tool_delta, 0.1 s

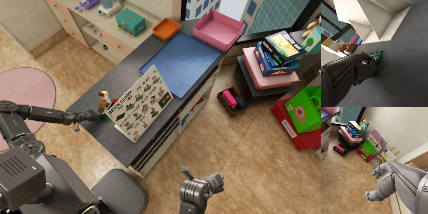R 151 797 63, -1 100 1, 93 0 37, 44, tips 12 11 104, 20 68 105, 5 68 106, -8 34 55, -18 33 50. L -510 1147 491, 9 99 14, -88 14 -46, 0, tips 28 -66 79, 25 -90 102, 4 -34 54, -8 -32 49, -18 -31 46. Base. Camera 1157, -5 89 45, 100 6 0

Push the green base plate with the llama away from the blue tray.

R500500500t500499500i500500500r500500500l501500500 L493516482500501503500t500500500i500501500m500500500r500500501l500500500 B500500500
